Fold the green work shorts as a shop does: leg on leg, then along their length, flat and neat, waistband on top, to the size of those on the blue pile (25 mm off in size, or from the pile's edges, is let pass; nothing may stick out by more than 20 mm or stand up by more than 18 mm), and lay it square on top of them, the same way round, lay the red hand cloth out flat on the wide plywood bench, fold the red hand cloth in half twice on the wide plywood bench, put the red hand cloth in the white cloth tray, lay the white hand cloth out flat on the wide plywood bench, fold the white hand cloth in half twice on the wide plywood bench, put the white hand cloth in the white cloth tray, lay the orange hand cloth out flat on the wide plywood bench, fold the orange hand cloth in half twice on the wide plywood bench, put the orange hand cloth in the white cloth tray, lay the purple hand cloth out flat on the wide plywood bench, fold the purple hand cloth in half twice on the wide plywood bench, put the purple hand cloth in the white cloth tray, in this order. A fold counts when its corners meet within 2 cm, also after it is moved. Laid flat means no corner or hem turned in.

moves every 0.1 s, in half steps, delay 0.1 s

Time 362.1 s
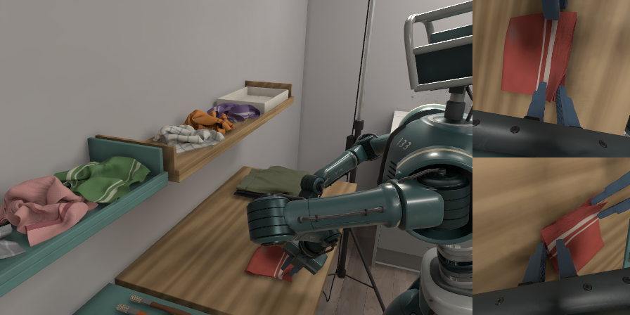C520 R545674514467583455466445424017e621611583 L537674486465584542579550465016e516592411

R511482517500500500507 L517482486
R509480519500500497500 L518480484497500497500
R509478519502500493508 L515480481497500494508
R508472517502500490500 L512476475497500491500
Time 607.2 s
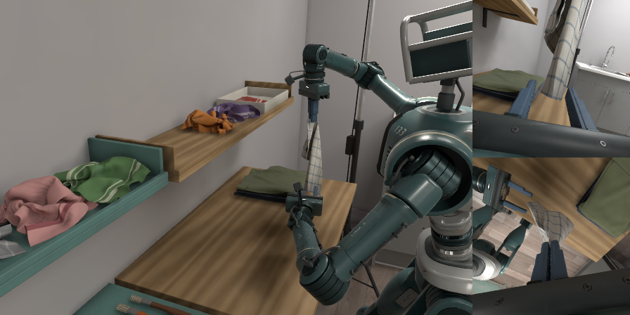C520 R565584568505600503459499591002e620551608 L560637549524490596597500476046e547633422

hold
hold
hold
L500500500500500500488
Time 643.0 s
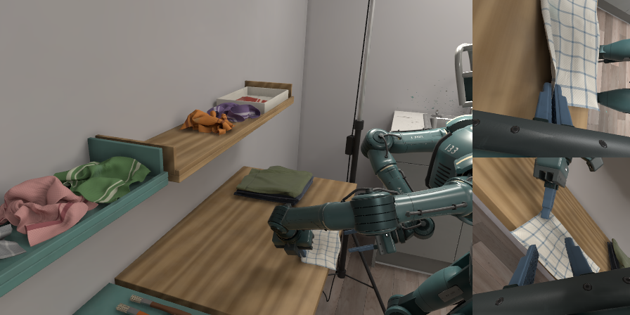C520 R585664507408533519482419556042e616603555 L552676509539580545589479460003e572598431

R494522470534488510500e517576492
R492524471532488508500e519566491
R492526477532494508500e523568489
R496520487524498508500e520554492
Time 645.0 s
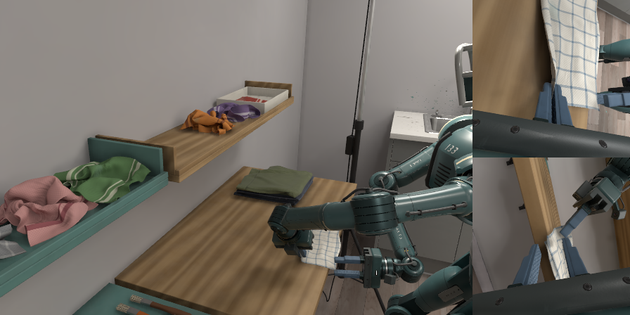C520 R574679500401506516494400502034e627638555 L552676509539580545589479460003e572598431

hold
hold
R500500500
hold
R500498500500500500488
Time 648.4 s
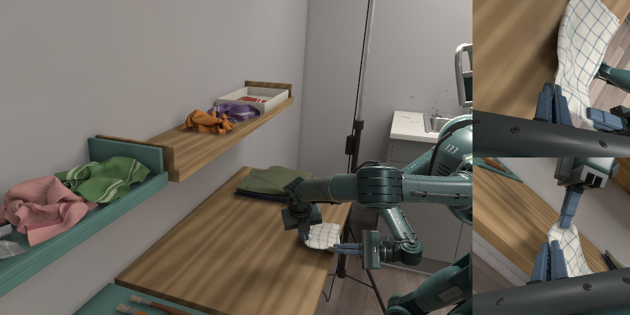C520 R575666506402507519507423564003e635648568 L554663514520591536597477503003e573583432

R511482520464506506500 L505480523486476502500
R509482522464508506500 L505482523486476502500e499474531
R509484522466508507500 L505484526486474502500e498486530
R511486523466506507500 L505486526486474502500
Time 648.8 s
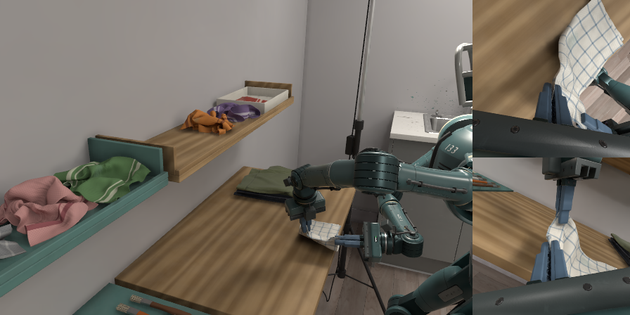C520 R577662510403508523514443581003e638650572 L555659518513595529595480523003e572578438

R512484524466506507500 L505486526486474502500
R512484524469506507500 L505486528486472502500
R512486524467508509500 L505486531486470502500
R513488529466508507500 L503486533487470504500
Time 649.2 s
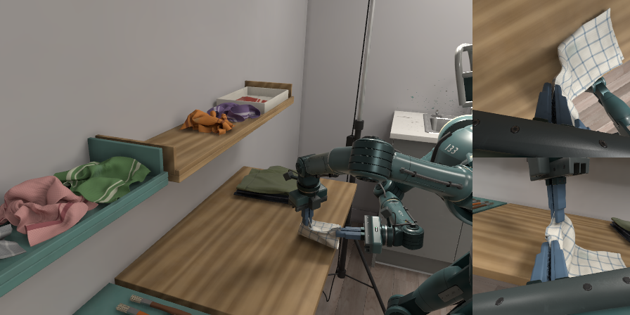C520 R578658516404508525521466592003e641653576 L557656524507598520589485544003e572573447

R513486529466506507500 L503488533489470502500
R513488529466506507500 L505490534487468501500
R513492529467506509500 L505490534486470502500
R515494530467506509500 L505492534487470504500
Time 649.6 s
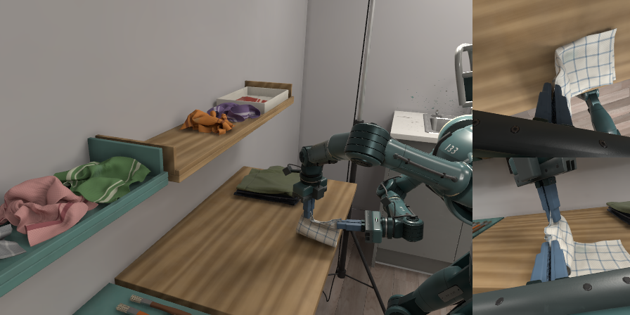C520 R581655523404509528528493596003e646655581 L559654531503599510576491564003e574569459

R515498530466506507500 L505494534489470502500
R513500529466506507500 L506498533490472501500
R512500530467508509500e523506519 L505500534496472501500
R513502532467508512500e523506519 L506502536499470501500
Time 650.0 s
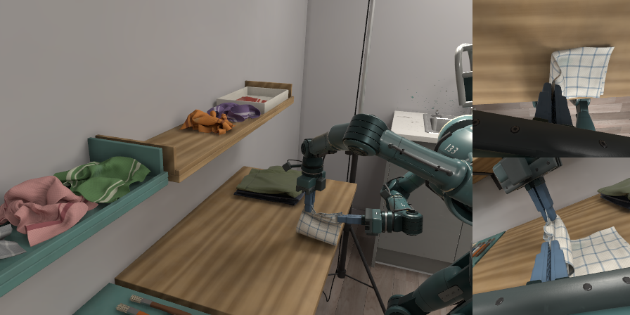C520 R583654530405510530532520593003e652657585 L561652538501600500561499580003e576567471

R513504532467508512500 L506504536501470501500
R513504532467506509500 L505504534501472501500
R512504530467506509500 L505504534501472501500
R512506530469508510500 L505506534501472501500e502518526
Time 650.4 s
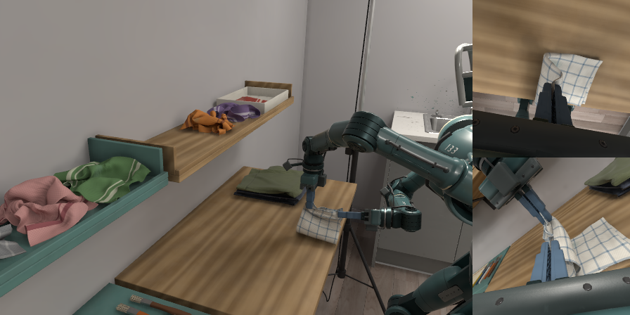C520 R585654537406510534534545583003e657659590 L562653546500600500542500591003e578568479

R512506530467508512500 L505508534501472501500
R512506530466506510500 L505510531501472499500
R513506532467506509500 L506510533501472501500
R512510530467508509500 L506512533501472501500
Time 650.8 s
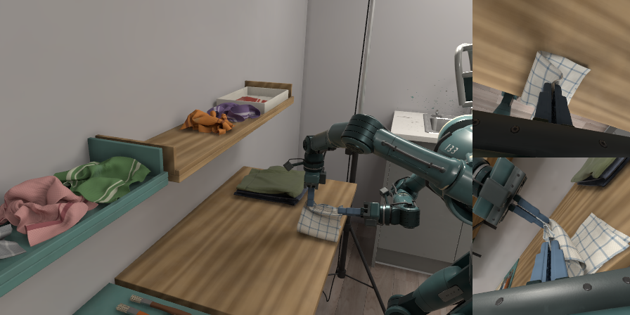C520 R587655545407511536534567566003e664660594 L564654553501600500522500598003e579571485

R512514530467508512500 L506514533501474501500
R512520530467508512500e529502517 L505518531500474500500
R510524529469508510500e526500514 L505524531500472500500
R509528527467510509500 L505528528503472500500e504528521
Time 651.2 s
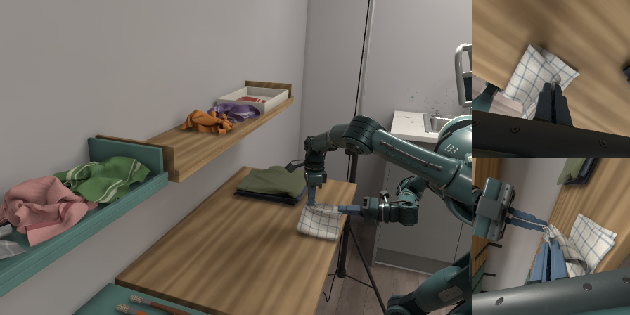C520 R589658552409513539531584545003e671661598 L566657560500600499502501600003e582574493

R508534526469510510500 L502530526503474500500e501534518
R508538520471508510500 L501534521501476501500e504532519
R505544517474508508500 L504540519501476501500e501538516
R505550514477508508500 L502542514501478501500e498542513
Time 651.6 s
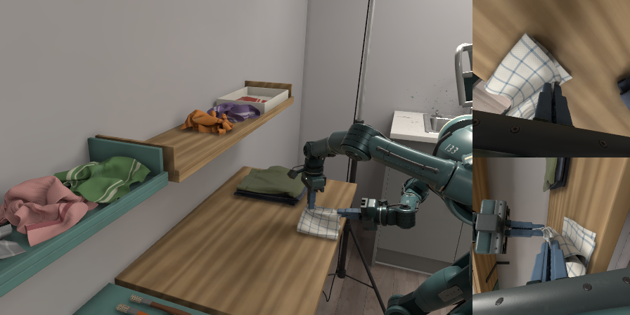C520 R591664558411515542526594522003e677662599 L567664565500600500482500598003e583581498

R505542509483506505500 L500534508500484500500
R503528503489504502500 L500522506500490500500
R501516499 L500510503
hold
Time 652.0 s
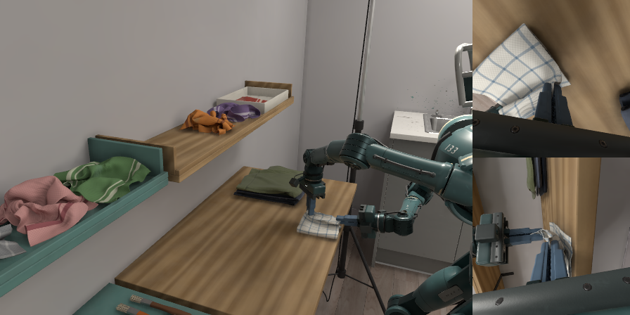C520 R591672560412517545522597508003e681663598 L568671567500600500469500595003e583588500

R501502499
R501502499
R500500497
R500494494504498499500 L497492497
R499484490509496495500 L497480494500504500500
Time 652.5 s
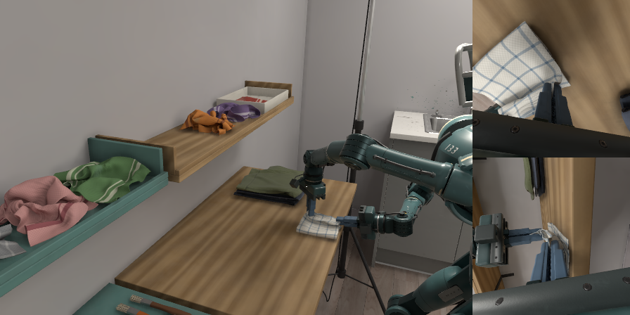C520 R591673560412517545522597507003e681663598 L568672567500600500469500595003e583588500

R496468481516494491500 L498466489500506500500
R494454473523492489500 L496454481501508501500
R494452470526492490500 L494452476501510501500
R494456467527490488500 L494454473500512500500
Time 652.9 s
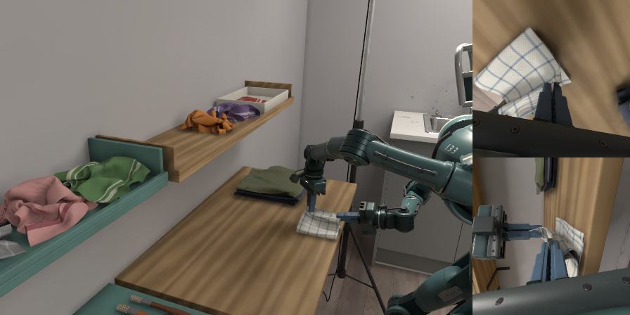C520 R590666557411516543527594519003e677663597 L567665565500600500473500596003e582583497

R493464466527490488500 L492464471500512500500
R493472463529490487500e459494486 L491472470500512500500
R491478462530490488500 L490478466500512500500
R489484459530488488500 L490482463501514501500
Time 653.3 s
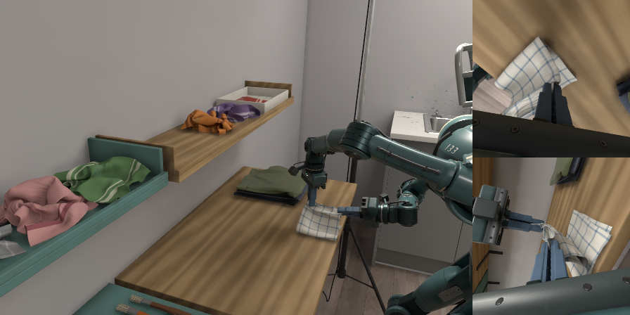C520 R588658550410516541533585540003e669662594 L566657559500600500481500598003e580576490

R489486456533488488500 L487486460501518501500
R490488454533488488500 L484488457500518500500
R489492453531488490500 L486490456500516500500
R489494453531488490500 L486494456499516501500
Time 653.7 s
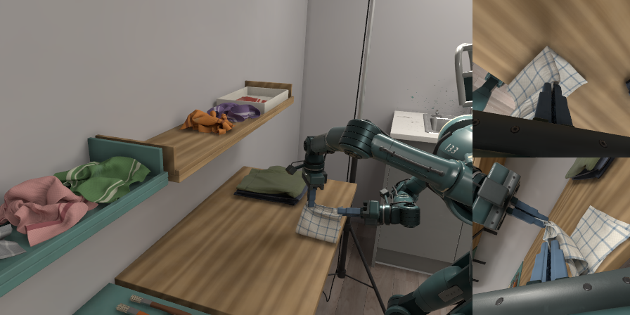C520 R586654541408514537535570562003e662661590 L564654550500600501493500600003e577573481

R490498452529490490500 L486498456499516501500
R489504453527490491500 L484502457501514501500
R489516453523490492500 L487512460501514501500
R490524454519490494500 L488520464500512500500
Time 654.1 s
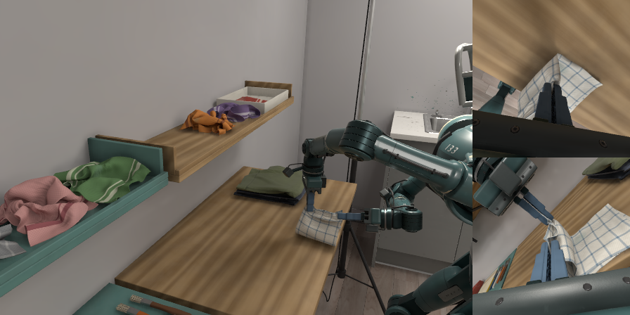C520 R583654531407512533535552578003e655660584 L561654540500600500503500600003e575572472

R493524466513492496500 L490520474500508500500
R495518477509496497500e490496490 L492514483501506501500
R499510487e493496496
hold
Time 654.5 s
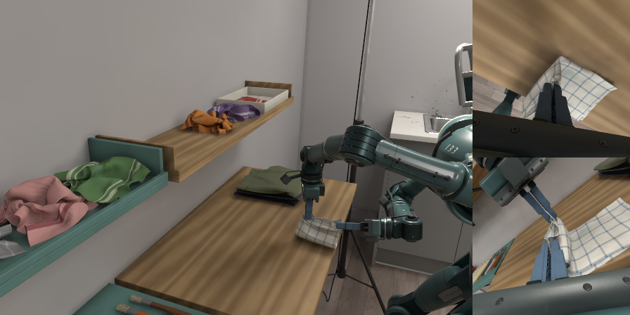C520 R581658524405511530532542585003e652660579 L559658534501600500510500600003e573573467

hold
R503502497500498500500
hold
R504506502494500500500 L498502504501500501500
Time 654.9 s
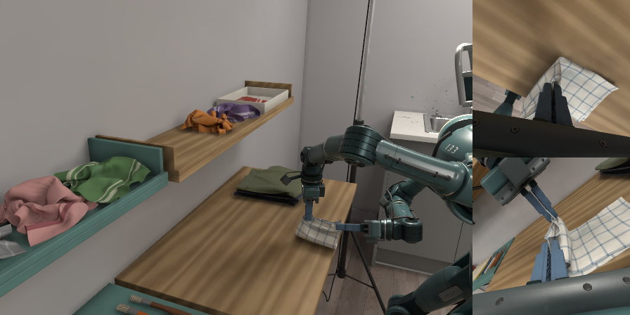C520 R581659524405511530532542585003e652660579 L559658534500600500510500599003e573573467

R504510507489502502500 L500506508501498501500
R505518514480504505500 L504514516501494501500
R508524520473506506500 L508518523501490501500
R509526527470506509500 L510520526499490501500
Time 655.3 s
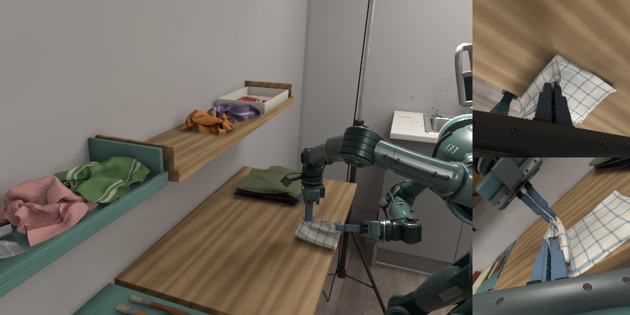C520 R581661526406512531533552579003e654661580 L560660536500600500506500600003e573574469

R509524530469508510500 L512520527499490501500
R509524530466508510500 L512520530501488501500
R509522533466508510500 L513520532501488501500
R509520536469510510500 L512518533500488500500
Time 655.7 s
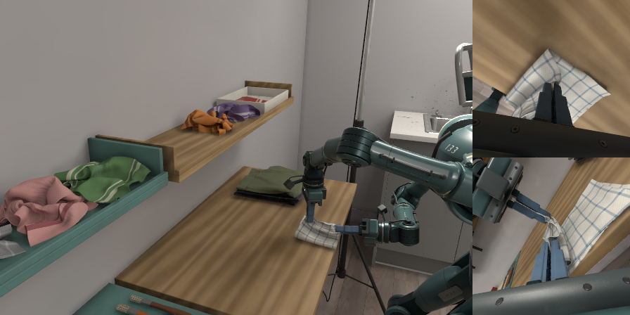C520 R583666533407513533532572562003e661663583 L563665543499600500497500600003e574577475

R509520536469510510500 L510518534500486500500
R509518536469510510500e525504521 L512518536501484499500
R510516540469510510500 L509518538501484499500
R511516541469510510500 L510516540500486500500
